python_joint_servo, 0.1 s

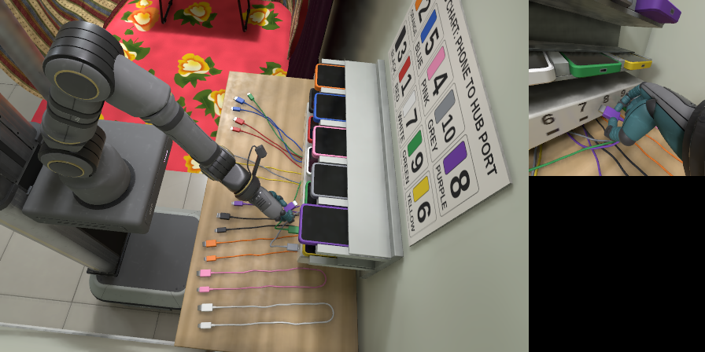R joints -4 21 -1 134 39 -35 28, 520 -22 88, 57 24 -78, 52 -85 12, 6, tips 14 25 91, 15 49 92, 5 37 53. Torso joints 528. Base. Camera 459 -325 832, -1 46 -89, 99 10 4
arm.servo_j([-0.078, 0.367, -0.021, 2.331, 0.688, -0.603, 0.493])
arm.gripper.move(0.006)
arm.move_thumb(0.014, 0.025, 0.091)
arm.move_index(0.015, 0.049, 0.092)
arm.move_middle(0.005, 0.037, 0.053)
torso.move(0.528)
base.move(0.000, 0.000, 0.000)

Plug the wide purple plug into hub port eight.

arm.servo_j([-0.193, 0.399, -0.039, 2.252, 1.188, -0.653, 0.280])
arm.gripper.move(0.000)
arm.move_thumb(0.017, 0.037, 0.086)
arm.move_index(0.017, 0.038, 0.086)
